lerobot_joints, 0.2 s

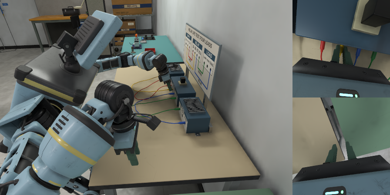R joints 143 77 -78 119 104 -110 51, 411 -391 1053, 17 -2 -99, -11 -99 0, 28. L joints 113 47 -73 94 70 -86 45, 628 282 900, 35 0 -94, 0 -100 0, 11. Torso joints 337. Base. Camera 443 -736 1467, 2 85 -53, 100 -4 -3
{"right_j1.pos": 143.4, "right_j2.pos": 76.6, "right_j3.pos": -77.9, "right_j4.pos": 118.6, "right_j5.pos": 103.6, "right_j6.pos": -109.9, "right_j7.pos": 50.8, "right_grip.pos": 25, "left_j1.pos": 113.2, "left_j2.pos": 47.4, "left_j3.pos": -73.2, "left_j4.pos": 94.2, "left_j5.pos": 70.4, "left_j6.pos": -86.1, "left_j7.pos": 44.9, "left_grip.pos": 10, "t1.pos": 337.3, "forward.pos": 0.0, "left.pos": 0.0, "turn_left.pos": 0.0}

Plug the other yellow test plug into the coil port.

{"right_j1.pos": 143.5, "right_j2.pos": 76.7, "right_j3.pos": -77.9, "right_j4.pos": 118.6, "right_j5.pos": 103.6, "right_j6.pos": -109.9, "right_j7.pos": 50.9, "right_grip.pos": 25, "left_j1.pos": 113.2, "left_j2.pos": 47.4, "left_j3.pos": -73.2, "left_j4.pos": 94.3, "left_j5.pos": 70.7, "left_j6.pos": -86.6, "left_j7.pos": 44.9, "left_grip.pos": 0, "t1.pos": 337.3, "forward.pos": 0.0, "left.pos": 0.0, "turn_left.pos": 0.0}
